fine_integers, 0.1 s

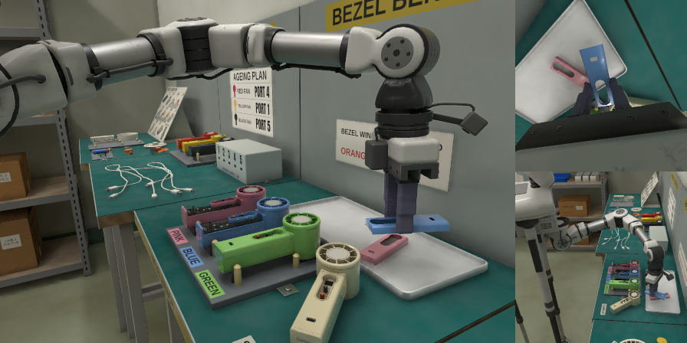R 650 -350 91, 1 -2 -100, -73 -69 0, 33. Base. Camera 182 -522 290, 70 66 -26, 68 -73 -4
65028,-35047,9116,28753,-12398,260,3275,0,0,0

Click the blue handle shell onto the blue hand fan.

63775,-31867,11116,26065,-17301,227,2174,3,1,-1
